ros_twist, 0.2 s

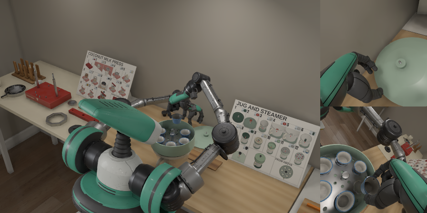R 483 33 290, 0 -1 -100, -42 91 -1, 26, tips 15 18 125, 15 73 126, 6 45 63, -10 43 56, -22 42 51. L 756 96 73, -1 0 -100, -95 31 1, 43, tips 15 -18 124, 24 -75 126, 6 -76 125, -10 -40 66, -22 -39 60. Base. Camera -666 -752 1234, 67 51 -54, 60 -80 -2

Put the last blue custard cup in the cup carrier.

right_twist: {linear: {x: -0.020, y: 0.048, z: -0.080}, angular: {x: 0.00, y: 0.00, z: 0.00}}
right_gripper: {position: 0.011}
right_thumb: {thumb_x: 0.000, thumb_y: 0.000, thumb_z: 0.000}
right_index: {index_x: 0.000, index_y: 0.000, index_z: 0.000}
right_middle: {middle_x: 0.000, middle_y: 0.000, middle_z: 0.000}
right_ring: {ring_x: 0.000, ring_y: 0.000, ring_z: 0.000}
right_little: {little_x: 0.000, little_y: 0.000, little_z: 0.000}
left_twist: {linear: {x: 0.000, y: 0.000, z: 0.000}, angular: {x: 0.00, y: 0.00, z: 0.00}}
left_gripper: {position: 0.043}
left_thumb: {thumb_x: 0.000, thumb_y: 0.000, thumb_z: 0.000}
left_index: {index_x: 0.000, index_y: 0.000, index_z: 0.000}
left_middle: {middle_x: 0.000, middle_y: 0.000, middle_z: 0.000}
left_ring: {ring_x: 0.000, ring_y: 0.000, ring_z: 0.000}
left_little: {little_x: 0.000, little_y: 0.000, little_z: 0.000}
cmd_vel: {linear: {x: 0.000, y: 0.000}, angular: {z: 0.00}}
